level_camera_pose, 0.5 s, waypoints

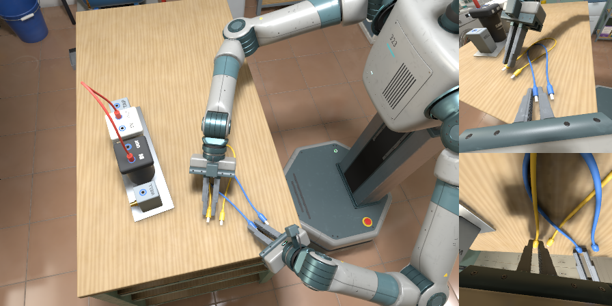R -25 951 326, -7 71 -70, 100 1 -9, 14. L 111 963 279, -47 66 58, 78 0 63, 14. Base. Camera 1802, 3 88 48, 100 -4 0
R494738331493571430600501491014 L528741320453566558578500563014 B500500500

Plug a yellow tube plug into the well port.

R475700352478576439592536512000 L528741320453566558578500563000
